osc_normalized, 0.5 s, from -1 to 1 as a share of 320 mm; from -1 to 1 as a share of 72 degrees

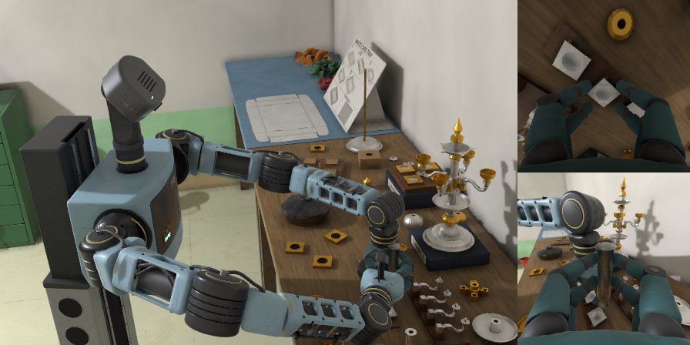R 615 -42 184, 26 96 -3, 97 -26 3, 14, tips 19 -14 131, 19 17 130, -19 16 130, -19 -15 130. L 601 60 34, 0 0 -100, -82 57 0, 32, tips 19 24 131, 19 -24 131, -19 -24 131, -19 24 131. Base. Camera 528 -1170 967, -15 88 -45, 99 13 -6

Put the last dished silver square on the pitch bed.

[0.000, 0.001, 0.000, 0.000, 0.000, 0.000, 1.00, 0.000, 0.000, 0.000, 0.000, 0.000, 0.000, 0.000, 0.000, 0.000, 0.000, 0.000, 0.000, -0.055, 0.182, 0.092, -0.001, 0.003, -0.020, 0.38, 0.000, 0.000, 0.000, 0.000, 0.000, 0.000, 0.000, 0.000, 0.000, 0.000, 0.000, 0.000, 0.000, 0.000, 0.000]
